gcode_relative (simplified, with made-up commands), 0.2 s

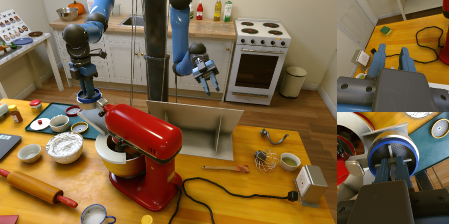R 702 40 350, -1 0 -100, -27 -96 0, 15. L 533 493 360, 80 49 -34, 26 -80 -54, 27. Base. Camera 1335 587 837, -76 -26 -60, -33 94 1

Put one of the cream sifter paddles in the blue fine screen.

T1 G91 G1 X-0.8 Y0.3 Z-3.5 A0.0 B0.0 C0.0 S0.0
